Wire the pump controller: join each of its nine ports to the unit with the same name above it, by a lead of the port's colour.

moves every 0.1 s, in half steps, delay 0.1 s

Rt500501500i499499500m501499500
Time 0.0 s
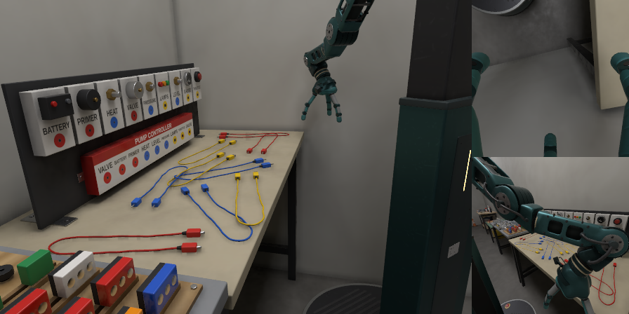C518 R588571594500600500451500587148t500416653i573542653m427542653e589491548

Rt500505500i493496501m507496501
Rt500524506i476486506m524486506
Rt500535507i476486505m524486505
Rt500535504i476486503m524486503
Rt500539497i476486500m524486500
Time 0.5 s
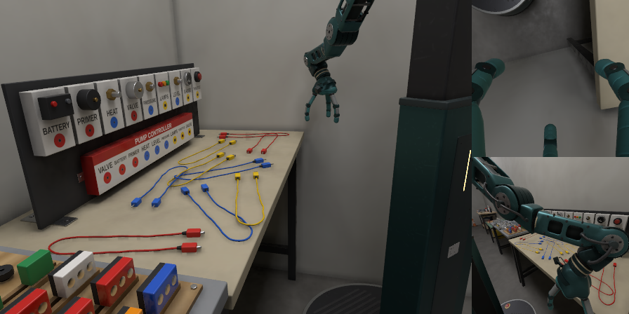C518 R588571594500600500451500587098t500445659i550529658m450529658e589491548

Rt500540490i477487497m523487497
Rt500539483i482490496m518490496
Rt500536476i488493495m512493495
Rt500530475
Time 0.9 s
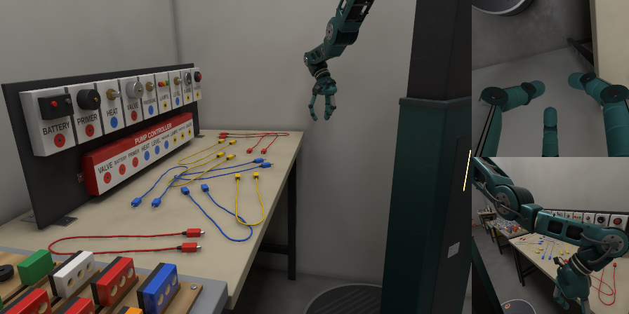C518 R588571594500600500451500587025t500496646i525514655m475514655e589491548

Rt500523479
Rt500515485
Rt500508488
Rt500503492
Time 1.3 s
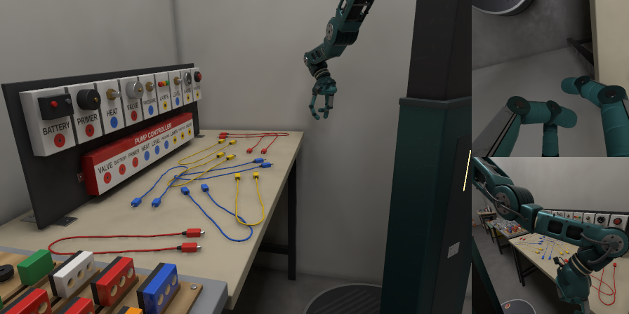C518 R588571594500600500451500587032t500525619i521512652m479512652e589491548

R503502503503504497500t500501494
R506506508508510494500t500500495
R512510514517522488500
R519512518525534482500
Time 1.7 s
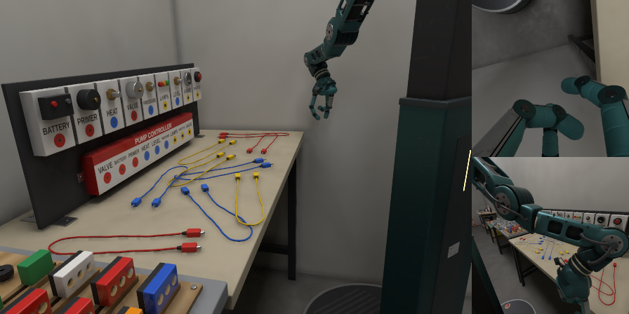C518 R589572595503600504456498590033t500527611i521512652m479512652e589492547

R525512520530542479500
R528510520535546478500
R529506516536550479500t500500501
R530504512535552481500
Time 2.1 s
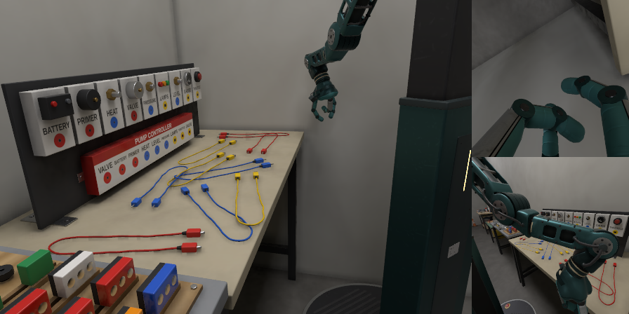C518 R595574600523595523484481597033t500527610i521512652m479512652e589497541

R531502505533554482500t500500501
R528500499533554485500t500500502
R527498492532556486500t500500502
R525496485531556488500t500500502
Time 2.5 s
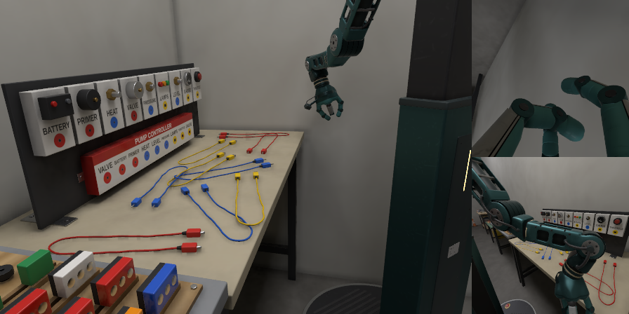C518 R602574601545584531518457589033t500527612i521512652m479512652e590501535

R522496480531558491500
R519496474531558493500t500500501
R517498470530558495500
R514498464528560496500
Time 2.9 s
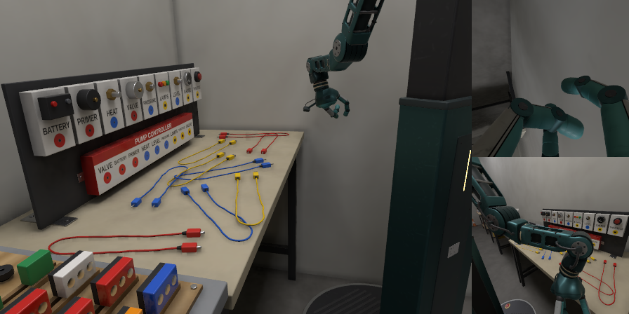C518 R607573596563574526548438562033t500527614i521512652m479512652e591506528

R507500460527560498500
R503502459525560499500
R500504459523556502500
R496504463519548504500
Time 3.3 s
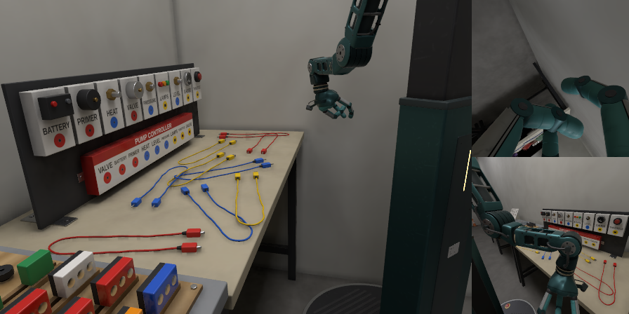C518 R609573588571569509566429523033t500527614i521512652m479512652e592509522

R495504470516538504500
R497502480511526502500
R498502487504514501500
hold
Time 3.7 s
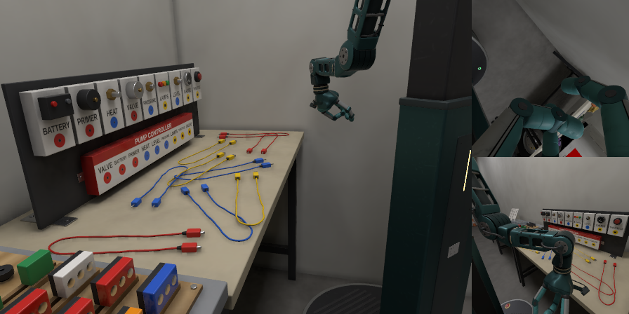C518 R608574582571571498571429499034t500527614i521512652m479512652e592510518

R500500500500500500500
hold
hold
B501500503
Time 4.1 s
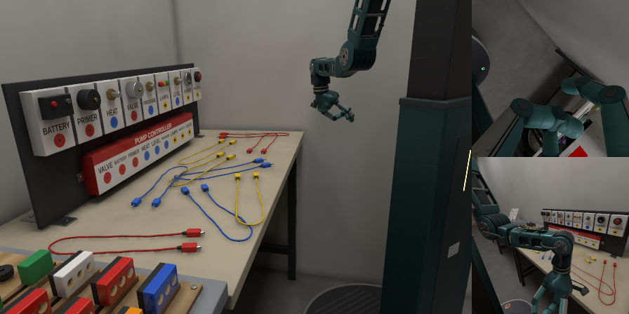C518 R608574581571571498571429498033t500527614i521512652m479512652e592510518

B502500509
B505500519
B508500529
R497502503 B510500539
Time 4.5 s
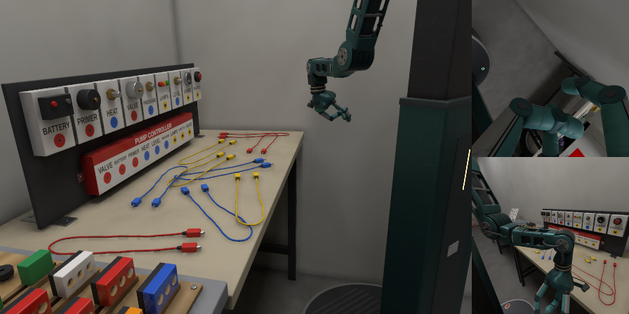C518 R602574583570571502571430502033t500527614i521512652m479512652e589510519

B512501547
R497500500 B515501555
B517501561
B518501566
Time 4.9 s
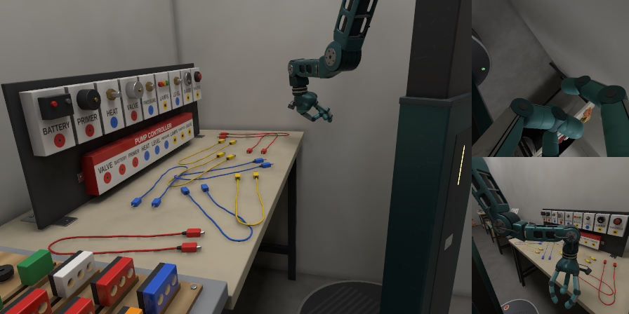C518 R580574586569571513570429513034t500527614i521512652m479512652e578510521

R497500500 B519501572
B520501577
B521502580
B522502583
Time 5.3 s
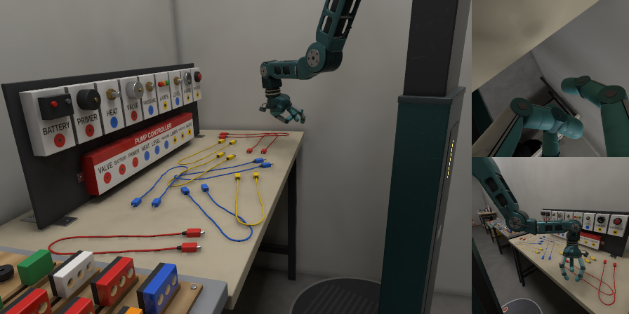C518 R550574583565571528565429528033t500527614i521512652m479512652e563510520

B523502582
B523502581
B522502580
B521502579
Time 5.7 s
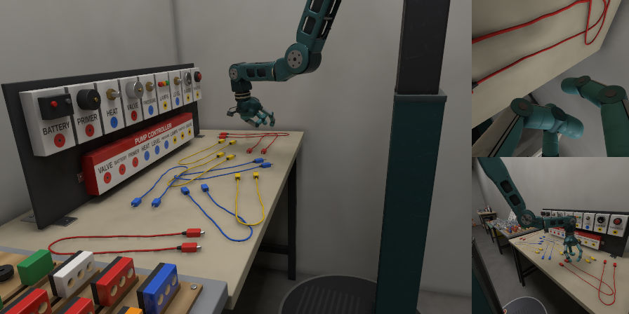C518 R519574574556571543556429543034t500527614i521512652m479512652e546510515

B520502575
B518502570
B517501564
B516501557
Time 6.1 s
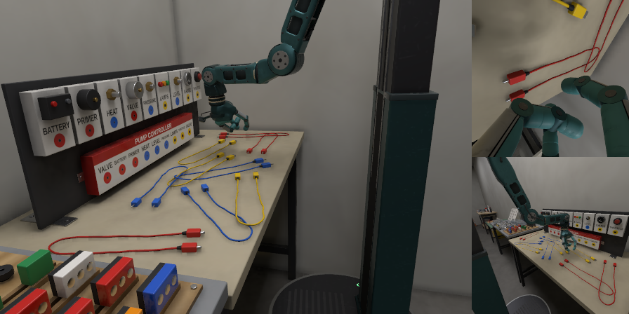C518 R494574559546571554546429554033t500527614i521512652m479512652e534510508

B514501550
R501500501 B511501544
B509501535
B507501525
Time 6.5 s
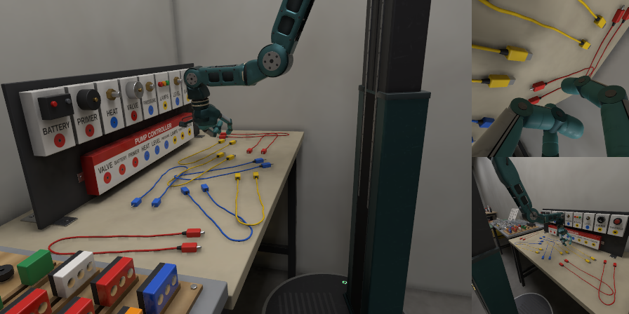C518 R481574547538571559538429560034t500527614i521512652m479512652e527510502

B504501515
R503500503
hold
hold
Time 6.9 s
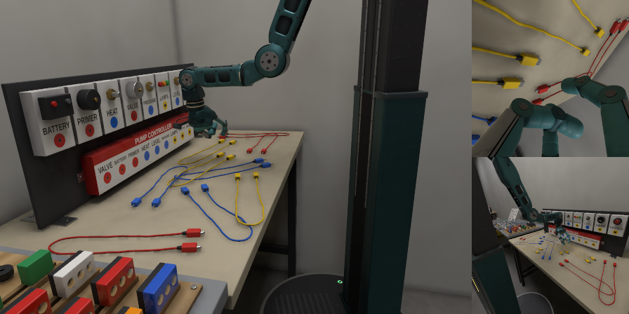C518 R479574545537571560536429561033t500527614i521512652m479512652e526510501

hold
hold
hold
hold
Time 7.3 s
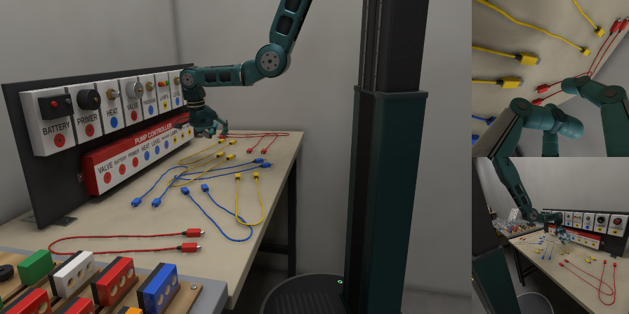C518 R479574545537571560536429561033t500527614i521512652m479512652e526510501

hold
hold
R500508500 B500500500
R500518500
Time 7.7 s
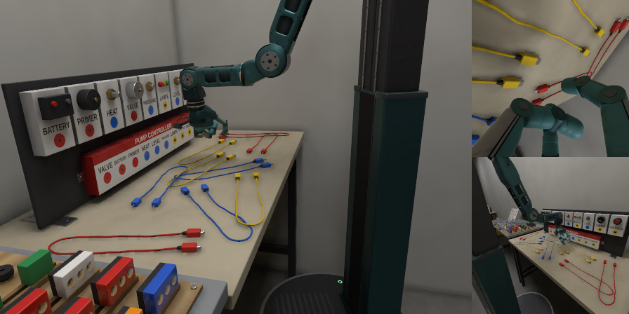C518 R479575545537571560537429561034t500527614i521512652m479512652e526510501

R499534501
R497546503
R500556503500502500500
R500560503
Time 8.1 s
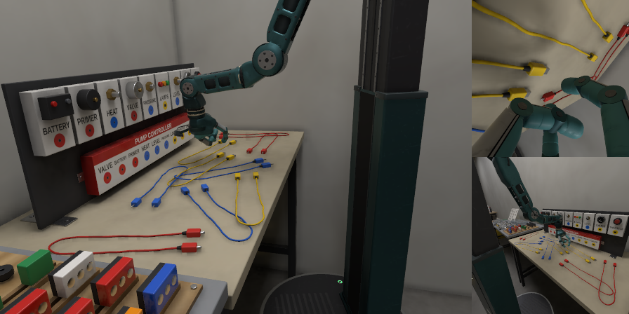C518 R479584546537570560537429560033t500527614i521512652m479512652e523509502

R499552501
R499540501
R500528500
R499518501
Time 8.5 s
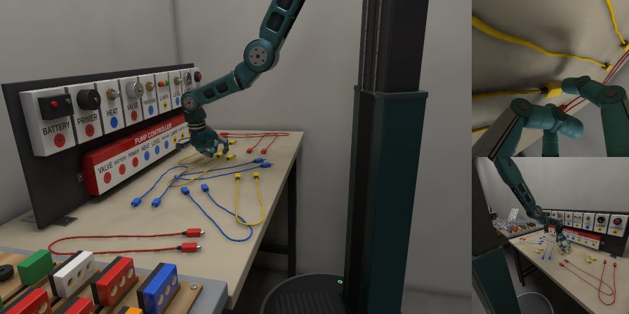C518 R478593546538570560537429560033t500527614i521512652m479512652e517506504

R500508500
hold
hold
hold
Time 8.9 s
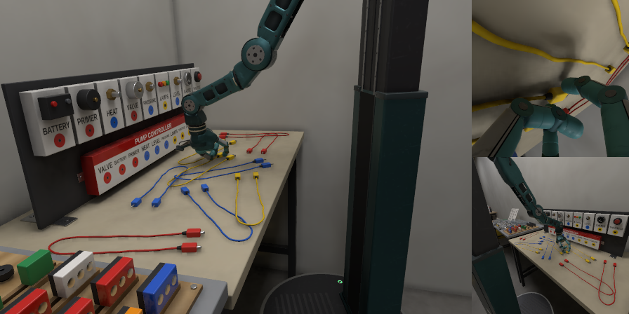C518 R478594546537571560537429560033t500527614i521512652m479512652e516506504

Ri491495500m508495500
Ri483490493m517490493
Ri482490491m518490491
Ri481489488m519489488
Ri481489487m519489487
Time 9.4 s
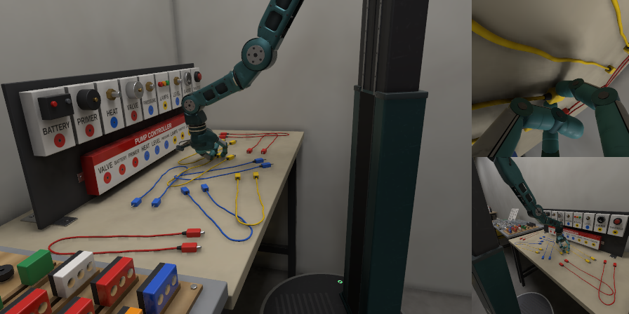C518 R478594546537571560537429560023t500527614i514508651m486508651e516506504

hold
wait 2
Rm519489488
hold
hold
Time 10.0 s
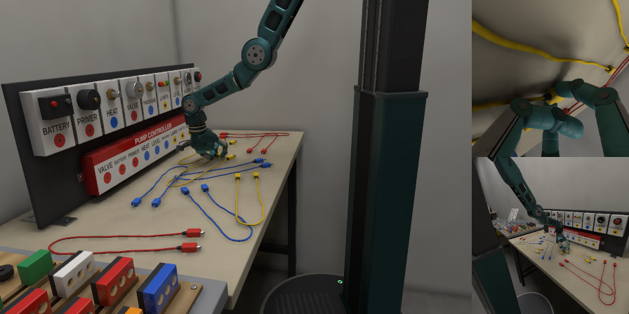C518 R478594546537571560537429560023t500527614i514508651m486508651e516506504

hold
R500486500
R497470500500498500500
R489452503500484500500
R480444506500468500500
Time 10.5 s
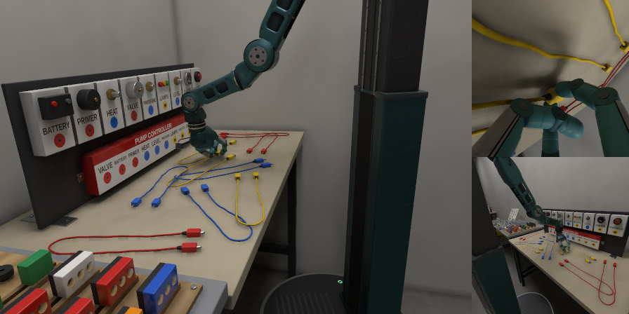C518 R478590546536571561536429561023t500527614i514508651m486508651e521508502

R472456509500454500500
R464476512501444499500
R461490515501438499500
R462496517500438500500
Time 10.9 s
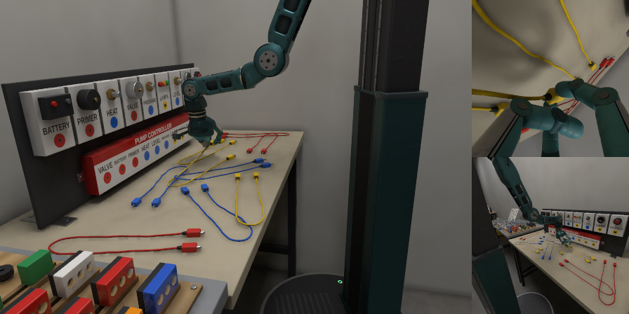C518 R470582549512571569512429570023t500527614i514508651m486508651e526510501

R468496517501438501500
R476494516501438501500
R485494513500438500500
R489494512500438500500
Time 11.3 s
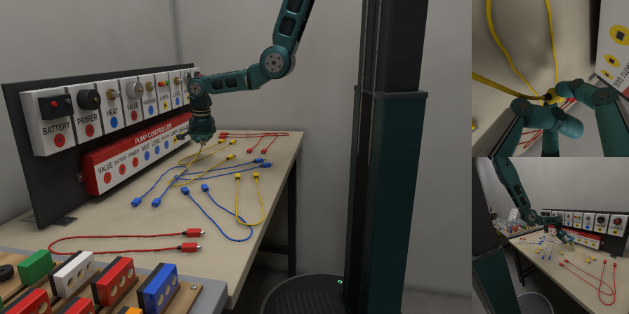C518 R463581552480571568480429568023t500527614i514508651m486508651e532512501

R495496511500438500500
R500496511501436499500
R506496508501436501500
R509496508500438500500
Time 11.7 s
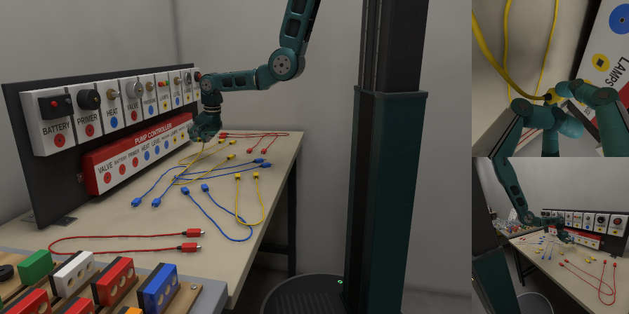C518 R462580554452571552452429552023t500527614i514508651m486508651e538514501

R500496511500438500500
R485498516500442500500
R462504520501456499500
R446506523501472499500
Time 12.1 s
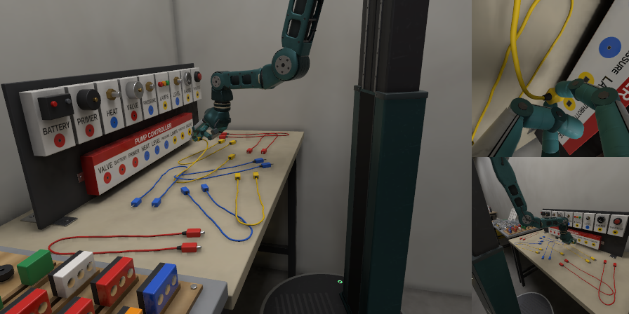C518 R460579556434571527435429527023t500527614i514508651m486508651e535512506

R450506516500486500500
R466504510
R484502502
hold
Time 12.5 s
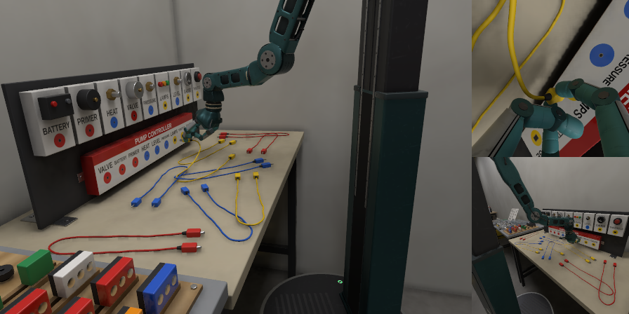C518 R451581559432571521433429521023t500527614i514508651m486508651e528509512

hold
hold
hold
R496500504
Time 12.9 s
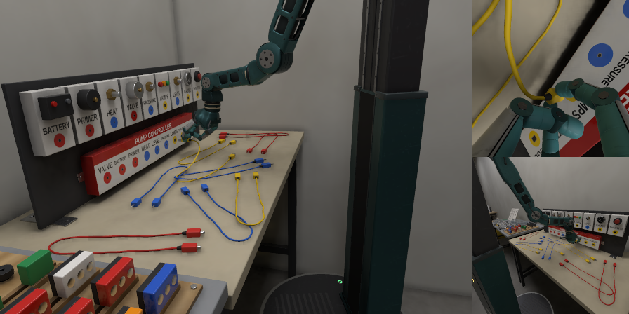C518 R451581559432571521433429521023t500527614i514508651m486508651e528509512

R493500504
R487500505500498500500
R485500505
R482498505
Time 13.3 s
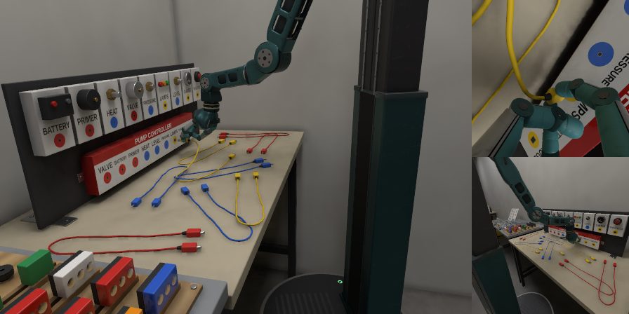C518 R449581560432571520432429521023t500527614i514508651m486508651e525508513

R485500505
R487500505
R492500503
hold
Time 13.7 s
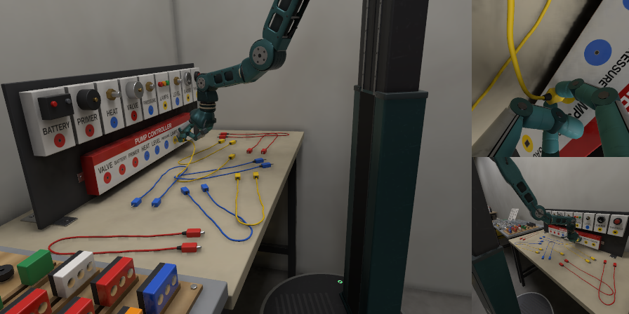C518 R446581561432571520432429521023t500527614i514508651m486508651e523506515

R494498500
hold
hold
R483500506
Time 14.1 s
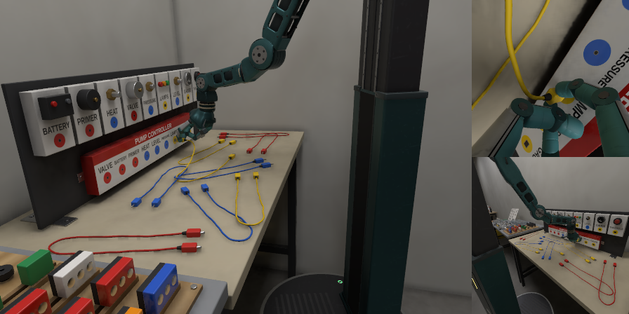C518 R446581561432571520432429521023t500527614i514508651m486508651e523506515

R472500509
R465498511
R462498511
hold
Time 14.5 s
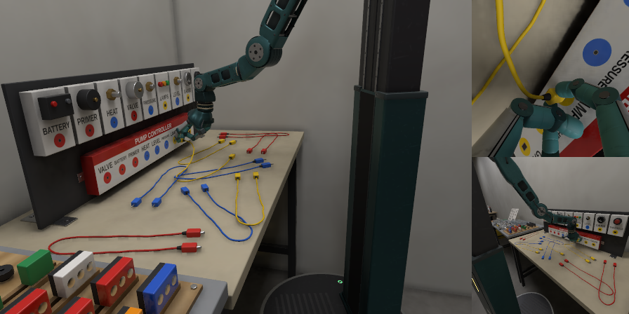C518 R444581561433571520432430521022t500527614i514508650m487508650e518503518

R472498509501500501500
hold
hold
R482498505
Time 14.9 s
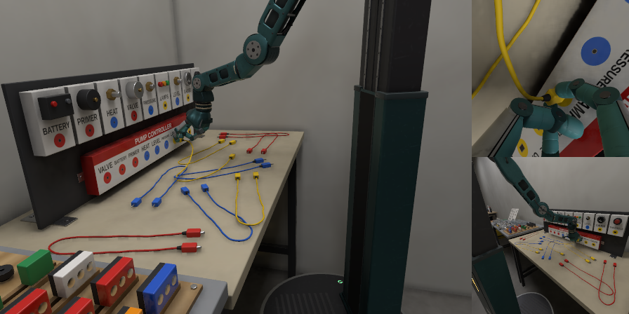C518 R443581562433571520432430521022t500527614i514508649m487508649e518503518

R490496502
R497498500
R504498498
hold
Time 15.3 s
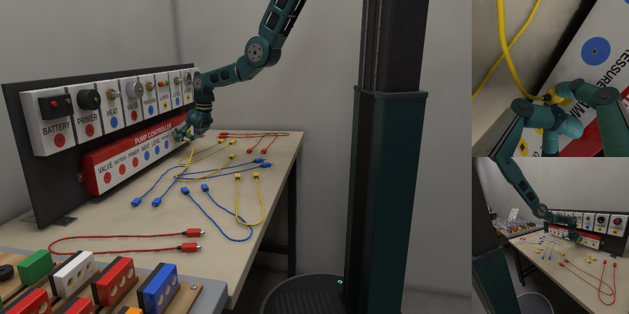C518 R444581561432571521432429521023t500527614i514508650m486508650e520505516

R501498499
hold
hold
Ri510506499m490506500
Ri509505498m491505498
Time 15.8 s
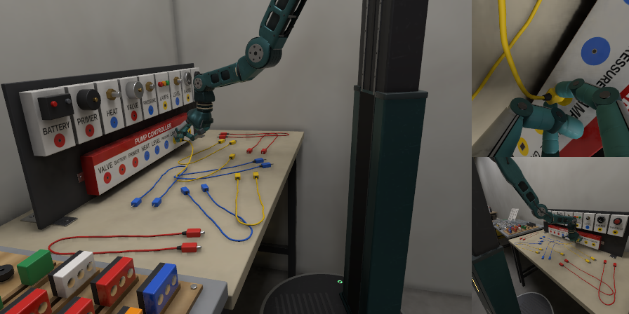C518 R444581561432571521432429521023t500527614i514508650m486508650e521505516

R501498499i509505498m491505498
Ri507504501m494504500
Ri501501503m499500503
Ri498499503m502499503
